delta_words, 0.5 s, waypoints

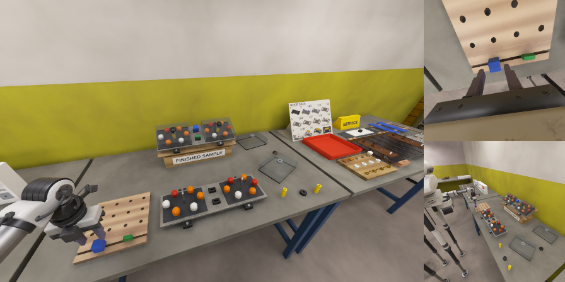R -380 501 217, 0 100 0, 96 0 29, 42. Base. Camera 581, 0 53 85, 100 0 0

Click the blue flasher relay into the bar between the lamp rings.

R right 1 down 47 near 1 B500500500
